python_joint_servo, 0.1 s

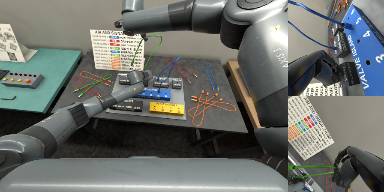R joints 104 26 -102 71 71 -71 67, 717 -13 365, 1 -35 -94, 100 -1 1, 0, tips 16 36 107, 24 53 108, 6 45 64, -14 43 56. L joints 41 19 -62 66 12 -30 -4, 684 -7 77, 55 22 -80, -39 92 -2, 6, tips 13 -31 124, 24 -53 121, 6 -55 121, -16 -81 121. Torso joints 774. Base. Head 0 57. Camera 117 0 715, 54 0 -84, 0 -100 0
right.servo_j([1.819, 0.454, -1.781, 1.234, 1.239, -1.245, 1.167])
right.gripper.move(0.000)
right.move_thumb(0.016, 0.036, 0.107)
right.move_index(0.024, 0.053, 0.108)
right.move_middle(0.006, 0.045, 0.064)
right.move_ring(-0.014, 0.043, 0.056)
left.servo_j([0.722, 0.329, -1.084, 1.155, 0.208, -0.532, -0.076])
left.gripper.move(0.006)
left.move_thumb(0.013, -0.031, 0.124)
left.move_index(0.024, -0.053, 0.121)
left.move_middle(0.006, -0.055, 0.121)
left.move_ring(-0.016, -0.081, 0.121)
torso.move(0.774)
base.move(0.000, 0.000, 0.000)
head.move(-0.001, 0.999)

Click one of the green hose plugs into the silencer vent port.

right.servo_j([1.818, 0.446, -1.780, 1.221, 1.242, -1.245, 1.160])
right.move_thumb(0.018, 0.042, 0.104)
right.move_index(0.024, 0.047, 0.105)
right.move_middle(0.006, 0.045, 0.063)
right.move_ring(-0.013, 0.043, 0.056)
left.servo_j([0.723, 0.338, -1.088, 1.159, 0.228, -0.539, -0.081])
left.gripper.move(0.000)
left.move_thumb(0.019, -0.052, 0.118)
left.move_index(0.023, -0.045, 0.118)
left.move_middle(0.006, -0.043, 0.116)
